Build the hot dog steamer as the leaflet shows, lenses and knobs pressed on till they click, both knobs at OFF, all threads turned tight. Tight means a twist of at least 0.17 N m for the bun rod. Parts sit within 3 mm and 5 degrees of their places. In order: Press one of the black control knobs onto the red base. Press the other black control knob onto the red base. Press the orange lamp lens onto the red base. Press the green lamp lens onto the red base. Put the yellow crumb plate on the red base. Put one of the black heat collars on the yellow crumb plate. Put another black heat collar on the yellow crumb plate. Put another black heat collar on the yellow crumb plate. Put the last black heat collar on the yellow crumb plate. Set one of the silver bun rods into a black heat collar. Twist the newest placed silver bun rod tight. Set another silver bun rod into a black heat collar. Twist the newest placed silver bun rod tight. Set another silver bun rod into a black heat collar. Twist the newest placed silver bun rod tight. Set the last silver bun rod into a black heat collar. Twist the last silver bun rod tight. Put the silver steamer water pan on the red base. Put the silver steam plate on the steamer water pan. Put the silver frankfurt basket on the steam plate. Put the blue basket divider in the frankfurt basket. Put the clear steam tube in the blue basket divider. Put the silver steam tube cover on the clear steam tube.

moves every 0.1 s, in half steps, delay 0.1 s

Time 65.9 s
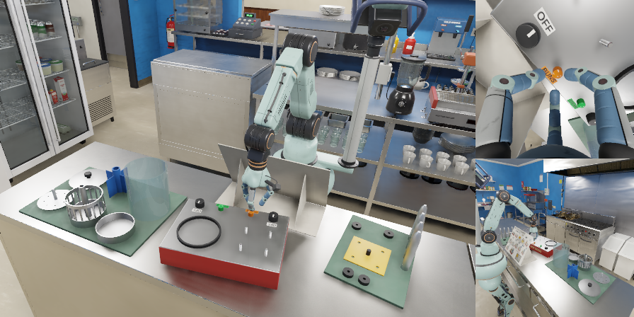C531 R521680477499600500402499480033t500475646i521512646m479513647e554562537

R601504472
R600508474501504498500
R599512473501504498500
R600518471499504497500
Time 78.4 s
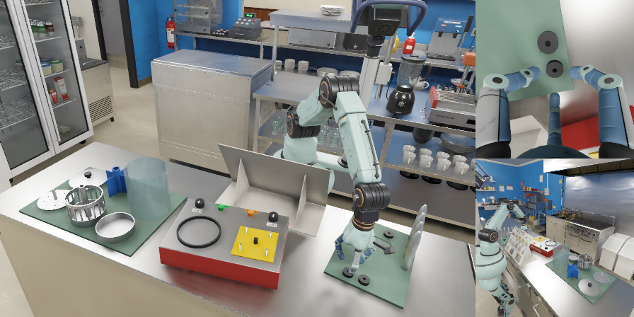C531 R593698431500600500403500476048t500468646i528516646m472516647e581586502

R499522502
R499534502
R500540500
R500534500
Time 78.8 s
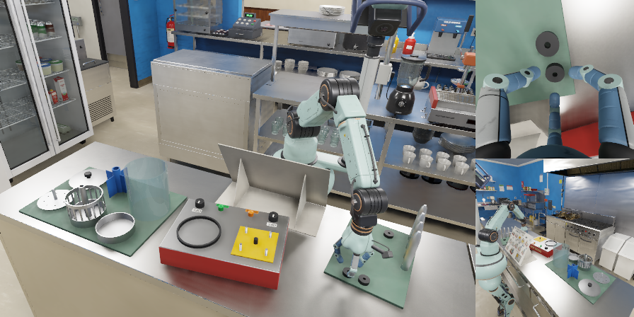C531 R593704432500600500403500476048t500468646i528516646m472516647e581588500

R500526500
R500512500
hold
R500500500
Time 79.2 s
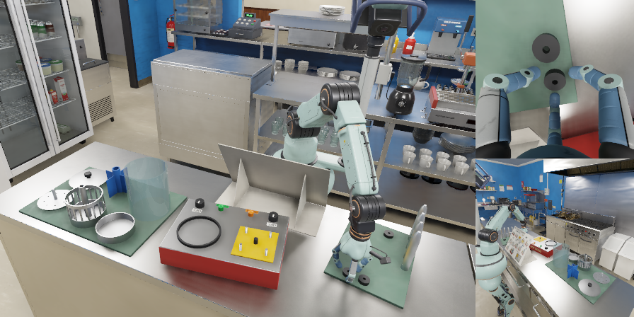C531 R593708431500600500403500476048t500468646i528516646m472516647e581591498

hold
Rt500504500i496498500m504498500
hold
Rt500504500i496498500m504498500
Rt500504500i496498500m504498500
Rt500504500i496498500m504498500
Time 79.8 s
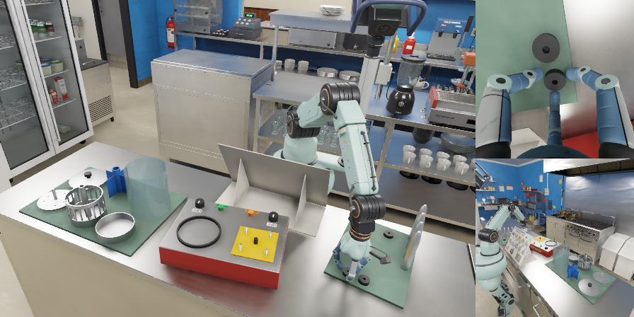C531 R593708431500600500403500476039t500472646i524514646m476514647e581591498

Rt500504500i496498500m504497500
Rt500504500i496498500m504497500
Rt500504500i496498500m504497500
Rt500499500i499499500m501500500
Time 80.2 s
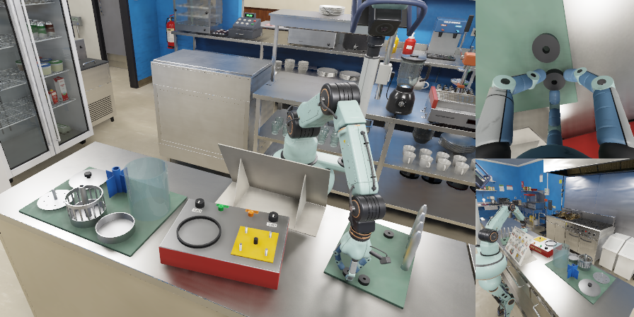C531 R593708431500600500403500476030t500477646i520512647m480511647e581591498

Rt500504498i493496497m507496497
Rt500510496i487493493m513493493
Rt500513494i484491491m517491491
R500498500t500512495m516491492
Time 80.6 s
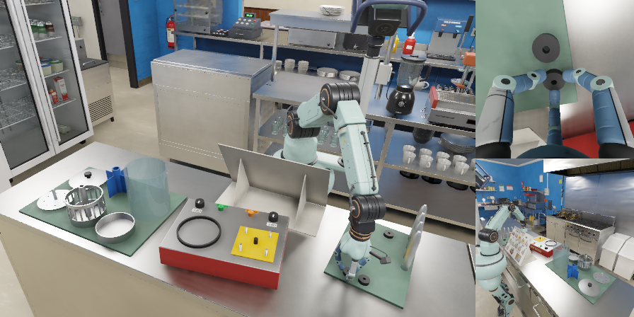C531 R593708431500600500403500476027t500478646i518511646m481511646e581591498

R500486500500502500500i486492493m515491492
R497474501
R480468501
R457466502500502500500
